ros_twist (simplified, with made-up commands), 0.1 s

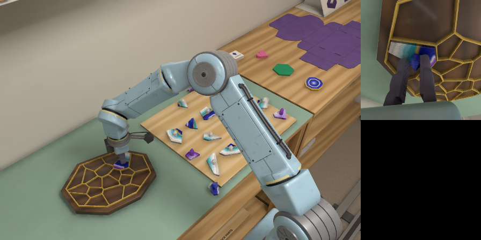R 617 116 48, 1 0 -100, -92 38 0, 18. Base. Camera -28 478 884, 53 -51 -68, -70 -72 0

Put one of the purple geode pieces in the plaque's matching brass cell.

twist: {linear: {x: -0.009, y: -0.006, z: 0.107}, angular: {x: 0.00, y: 0.00, z: 0.00}}
gripper: {position: 0.018}
cmd_vel: {linear: {x: 0.000, y: 0.000}, angular: {z: 0.00}}
